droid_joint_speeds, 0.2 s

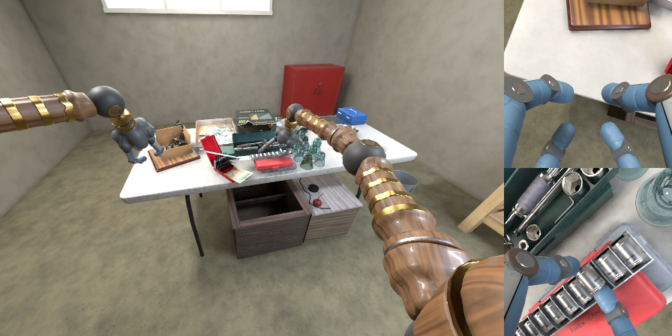R joints 31 88 -89 41 83 -67 -168, 1011 -406 97, 38 0 -93, -93 2 -38, 28, tips 0 -26 178, 137 0 165, 0 22 178, -132 0 168. L joints 48 111 -94 97 -96 64 28, 859 248 271, 53 1 -85, 76 -46 47, 50, tips 0 34 178, 35 0 179, 0 -35 179, -35 0 179. Torso joints 150. Camera 123 -20 669, 78 -18 -60, -22 -97 0

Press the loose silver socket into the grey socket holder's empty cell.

[0.00, 0.00, 0.00, -0.01, 0.00, 0.00, 0.00, 0.77, 0.000, 0.000, 0.000, 0.023, 0.000, -0.017, 0.000, 0.017, -0.003, -0.029, 0.000, -0.022, 0.00, 0.00, 0.00, 0.00, 0.00, 0.00, 0.00, 0.75, 0.000, 0.000, 0.000, 0.000, 0.000, 0.000, 0.000, 0.000, 0.000, 0.000, 0.000, 0.000, 0.000]
